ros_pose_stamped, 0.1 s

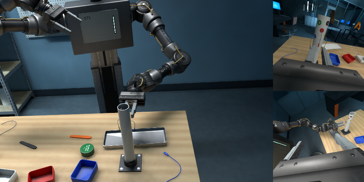R 364 -125 514, 27 77 -57, 91 -40 -11, 110. L 680 42 207, 92 -35 -14, -36 -93 0, 22. Camera 1480 -37 808, -84 13 -52, 20 98 -8
right_pose: {position: {x: 0.3637, y: -0.1252, z: 0.5135}, orientation: {x: -0.756, y: -0.463, z: -0.360, w: 0.292}}
right_gripper: {position: 0.1100}
left_pose: {position: {x: 0.6804, y: 0.0425, z: 0.2072}, orientation: {x: 0.743, y: -0.136, z: 0.644, w: 0.120}}
left_gripper: {position: 0.0219}

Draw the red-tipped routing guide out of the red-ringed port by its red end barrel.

right_pose: {position: {x: 0.3636, y: -0.1252, z: 0.5136}, orientation: {x: -0.756, y: -0.463, z: -0.360, w: 0.292}}
left_pose: {position: {x: 0.6964, y: 0.0366, z: 0.1993}, orientation: {x: 0.743, y: -0.136, z: 0.644, w: 0.120}}
